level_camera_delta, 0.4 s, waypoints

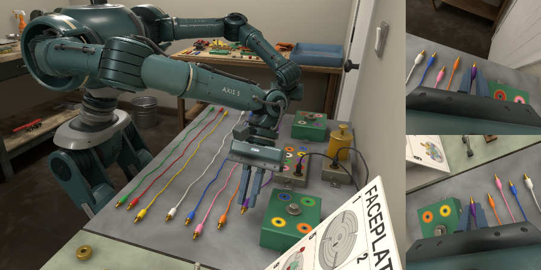R 91 412 535, -23 87 -44, -88 1 47, 12. L 306 411 1115, 17 73 66, 97 0 -25, 12. Base. Camera 484, 0 44 90, 100 0 0

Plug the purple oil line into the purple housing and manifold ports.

R527428537522544482488 L512429478472454502488 B500500500
